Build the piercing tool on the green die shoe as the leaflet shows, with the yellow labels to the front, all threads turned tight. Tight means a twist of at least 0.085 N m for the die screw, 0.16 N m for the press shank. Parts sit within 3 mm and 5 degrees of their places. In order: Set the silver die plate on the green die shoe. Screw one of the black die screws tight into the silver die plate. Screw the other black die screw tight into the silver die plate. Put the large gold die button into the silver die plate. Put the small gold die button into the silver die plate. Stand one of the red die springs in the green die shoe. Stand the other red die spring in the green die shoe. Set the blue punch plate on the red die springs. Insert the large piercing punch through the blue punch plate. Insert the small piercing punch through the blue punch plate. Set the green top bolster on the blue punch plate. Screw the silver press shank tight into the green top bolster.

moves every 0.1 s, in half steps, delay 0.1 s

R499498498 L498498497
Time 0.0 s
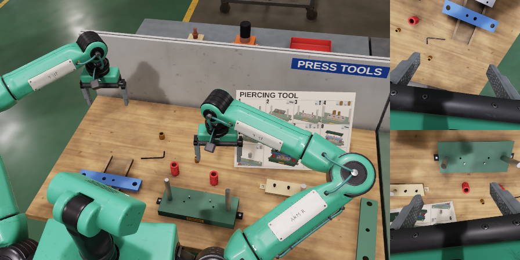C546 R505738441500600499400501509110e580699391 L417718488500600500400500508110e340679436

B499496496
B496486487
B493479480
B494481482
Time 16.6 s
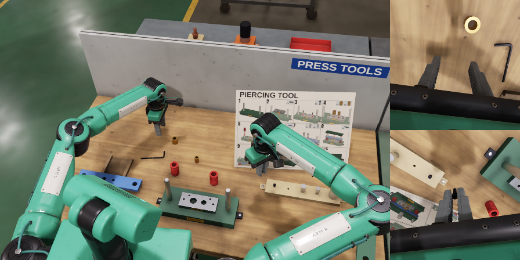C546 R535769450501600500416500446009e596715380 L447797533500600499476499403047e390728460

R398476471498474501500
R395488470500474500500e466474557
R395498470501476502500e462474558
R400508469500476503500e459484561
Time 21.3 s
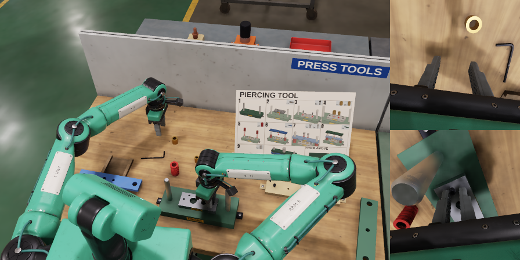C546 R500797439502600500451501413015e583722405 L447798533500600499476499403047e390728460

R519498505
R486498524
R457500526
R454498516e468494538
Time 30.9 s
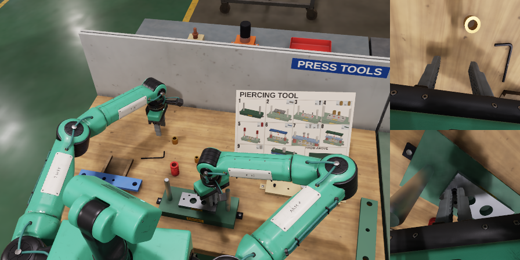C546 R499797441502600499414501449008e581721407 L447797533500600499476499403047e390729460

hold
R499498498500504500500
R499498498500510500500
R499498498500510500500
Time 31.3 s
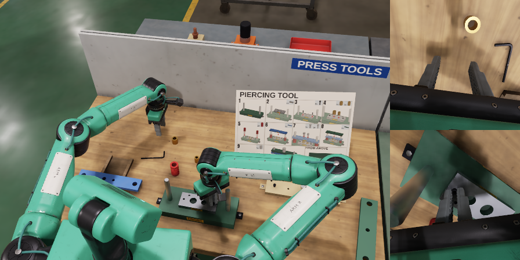C546 R499797441501600499412501452008e581721407 L447797533500600499476500403047e390728460

hold
R499498498500502500500
hold
hold
R499500498499506498500
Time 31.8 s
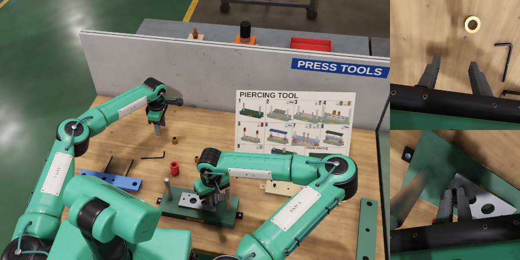C546 R499797441501600499411500454008e581721407 L447797533500600499476500403047e390728460

R499500498495514497500
R499500498489520496500
R499500498489522496500e484494515
R499500498492518496500
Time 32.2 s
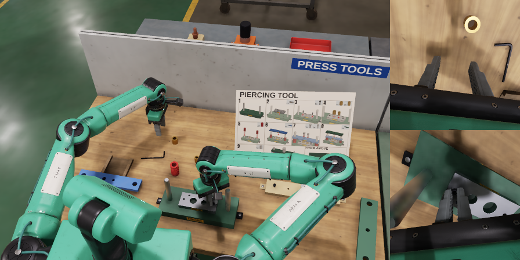C546 R499797441503600492406500466008e579721409 L447798533500600499476499403047e390729460

hold
hold
hold
R499500498499508498500
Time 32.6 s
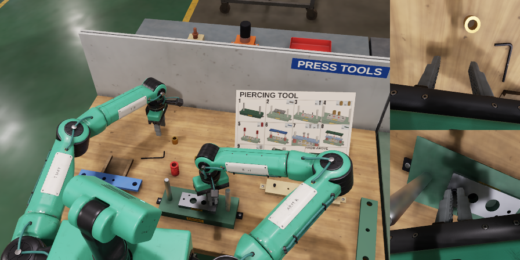C546 R499797441504599490405501470008e579720410 L447797533500600500476500403047e390729460

R499500498497514500500
R499500498497512500500
hold
hold
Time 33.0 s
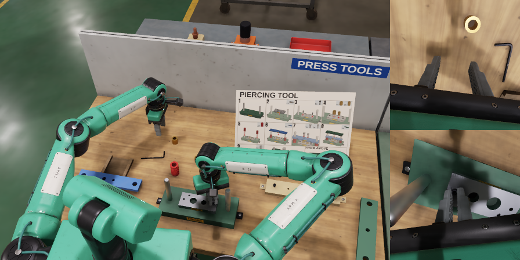C546 R499797441504599488403501476008e579720410 L447797533500600499476500403047e390729460

R499500498500500500510
hold
hold
hold
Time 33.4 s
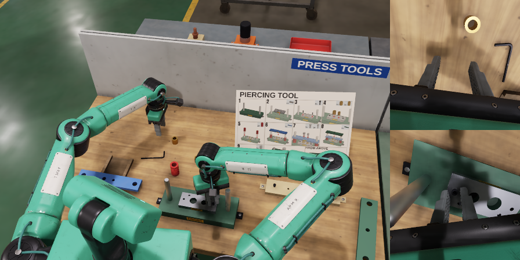C546 R499797441503599488403501476018e579720410 L447797533500600499476499403047e390729460

R498494497
R498476497
R497456500
R497432500
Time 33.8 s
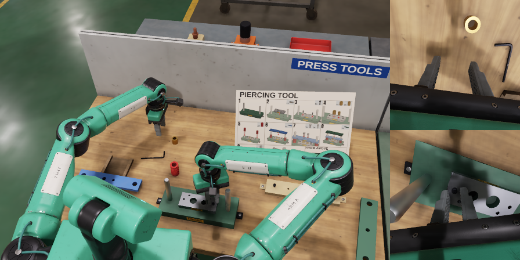C546 R499792441503599488403500476018e579719409 L447797533500600499476499403047e390729460

R500414500e500460487
R508404504502504499500e505458481
R522406508503512500500e511462471
R545442515503522500500
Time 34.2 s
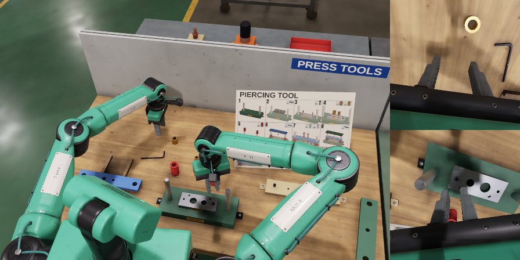C546 R502771442502599490402500482018e581710404 L447797533500600499476499403047e390728460

R567482524504530499503
R579514529506536501500
R579528529506536501500
R578534528506534498500
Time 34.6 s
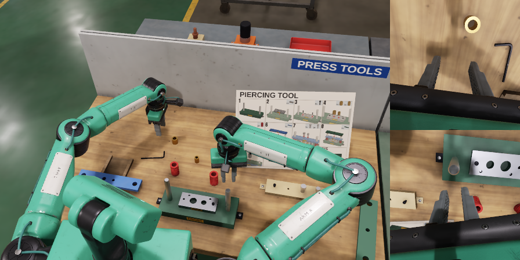C546 R519775449499600493400500508021e589714394 L447797533500600499476499403047e390729460

R577536526506534498503e524522466
R576534529506536498500e521518468
R579534529506536498500e519520470
R585538530508532497500e518524471
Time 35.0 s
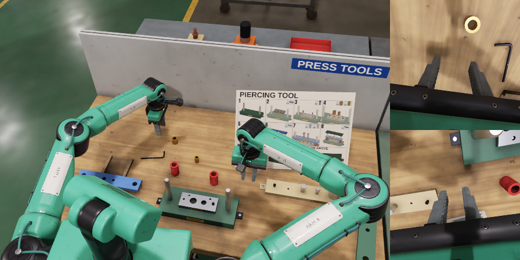C546 R535782454499600496405500531024e594718385 L447797533500600500476500403047e390728460

R585538530506526498500e516526475
R582540527503518498500e510522484
R574542526e507520492
R546540517502502499500e501514502
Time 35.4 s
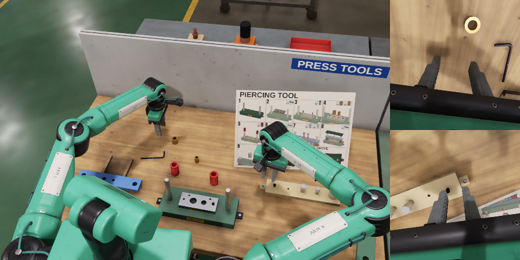C546 R554793461500600499410500544024e597723381 L447797533500600500476500403047e390728460

R517532505
R502518499
hold
hold
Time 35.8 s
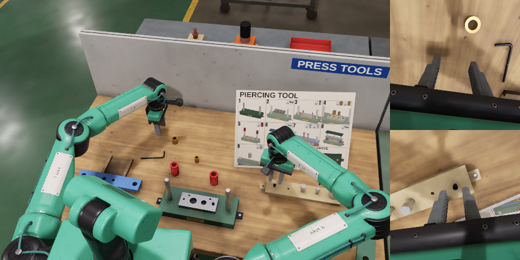C546 R555796461500600499410500544024e597725380 L447797533500600500476500403047e390729460

hold
R497510500
R497524500
R499528498
R498526497
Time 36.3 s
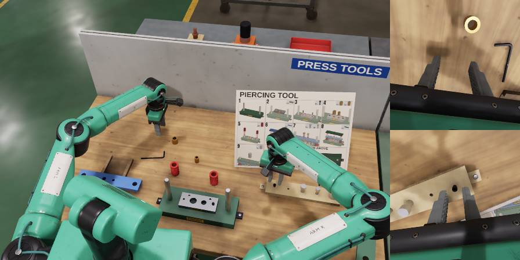C546 R555801461500600499410500544024e597726381 L447797533500600499476499403047e390729460

R498520497
R498516497
hold
R499502498
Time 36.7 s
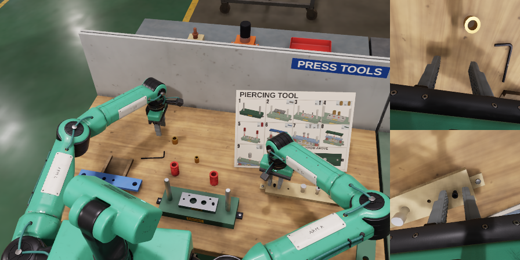C546 R555805461500600499410500544024e597728382 L447797533500600499476500403047e390729460

hold
R499498498500500500476
hold
hold
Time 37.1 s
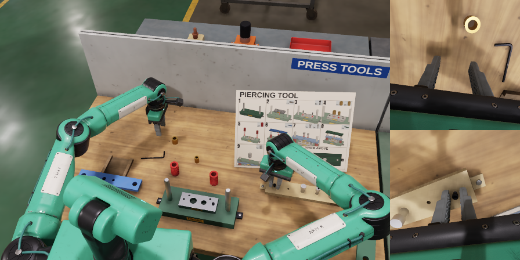C546 R555805461500600499410500544009e597728382 L447797533500600499476500403047e390729460

hold
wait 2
R496478498
R493458498502502499500
R481452495502506499500
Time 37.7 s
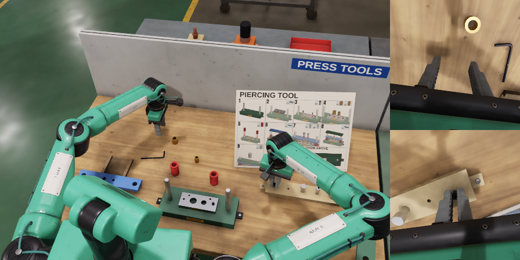C546 R554799461500600500411500545009e597727381 L447797533500600499476499403047e390729460

R460456491500508500500
R430462486498514501500e485476527
R410468482498518501500
R401470481500520500500
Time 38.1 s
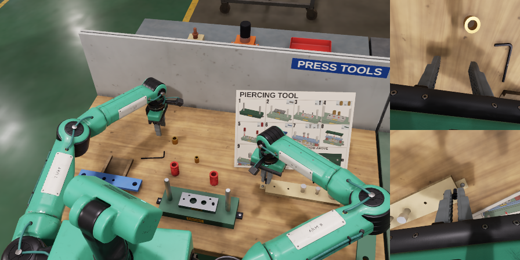C546 R539792459500600500416501555009e595722385 L447797533500600499476499403047e390729460

R401470481500522500500
R401472481500522500500
R400474479500522500500e464476554
R397480479498522501500e457474559
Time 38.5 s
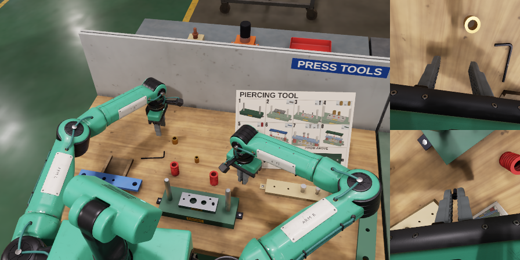C546 R521787455501600500425501566009e589718395 L447797533500600499476499403047e390729460

R396482478498520501500e453474560
R397486479500520500500
R396490480500522500500
R397498479500522500500
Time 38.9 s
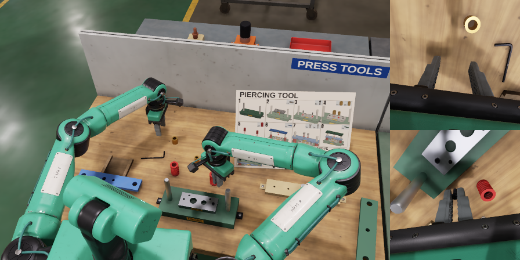C546 R496784451502600499439502579009e578712409 L447797533500600499476499403047e390729460

R397506479500522500500
R403516480501522502500e430494560
R413524480500520503500e432498553
R440528486500512503500
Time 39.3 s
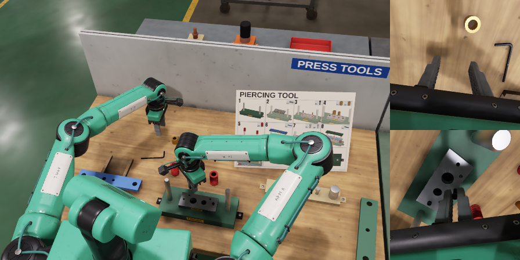C546 R477789448502600499451502587009e563711422 L447797533500600499476499403047e390729460

R468528492500506500500
R491518495
R498506497
R500498500501500502500
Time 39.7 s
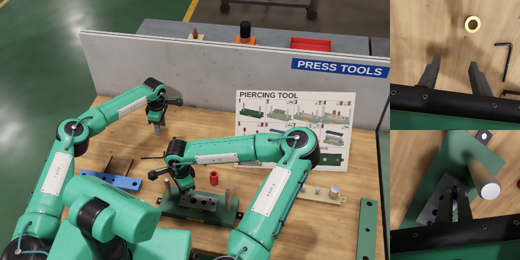C546 R474792447502600499453502588009e559712425 L447797533500600499476499403047e390728460

hold
R500498497
R496500495
R493502495
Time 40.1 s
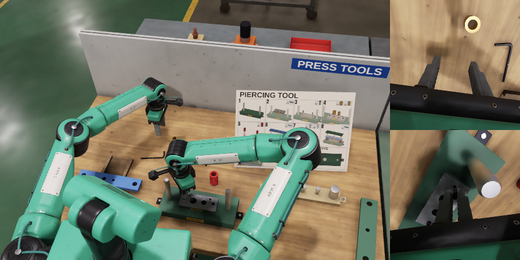C546 R474792447501600500453501588009e559712425 L447797533500600499476500403047e390728460

R495506497
R498508497
R500508497
R500508497
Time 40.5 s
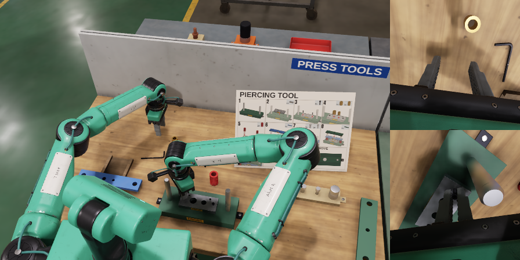C546 R474794447501600499453501588009e559713425 L447797533500600499476500403047e390729460

R499508498
R499508498
R499508498
R499508498
